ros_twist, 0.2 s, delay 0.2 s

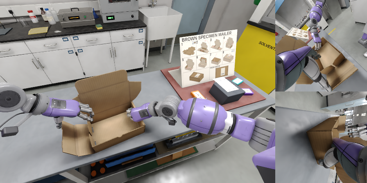R 497 -124 25, 73 3 -69, -15 98 -12, 5, tips 12 42 123, 20 63 123, 4 61 124, -12 61 121. L 452 134 134, 14 4 -99, -4 100 4, 96, tips 15 12 123, 21 -104 125, 4 -107 125, -12 -107 122. Base. Head -17 46. Camera 142 -24 561, 67 -21 -72, -30 -96 0

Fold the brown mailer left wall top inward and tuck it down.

right_twist: {linear: {x: 0.000, y: 0.000, z: 0.000}, angular: {x: 0.00, y: 0.00, z: 0.00}}
right_gripper: {position: 0.000}
right_thumb: {thumb_x: 0.000, thumb_y: 0.000, thumb_z: 0.000}
right_index: {index_x: 0.000, index_y: 0.000, index_z: 0.000}
right_middle: {middle_x: 0.000, middle_y: 0.000, middle_z: 0.000}
right_ring: {ring_x: 0.000, ring_y: -0.007, ring_z: 0.000}
left_twist: {linear: {x: -0.071, y: 0.237, z: -0.006}, angular: {x: -0.55, y: -0.11, z: 0.07}}
left_gripper: {position: 0.075}
left_thumb: {thumb_x: 0.001, thumb_y: -0.051, thumb_z: 0.002}
left_index: {index_x: 0.000, index_y: 0.024, index_z: 0.001}
left_middle: {middle_x: 0.000, middle_y: 0.037, middle_z: 0.005}
left_ring: {ring_x: 0.000, ring_y: 0.038, ring_z: 0.000}
cmd_vel: {linear: {x: 0.000, y: 0.000}, angular: {z: 0.00}}
head: {pan: 0.00, tilt: 0.00}
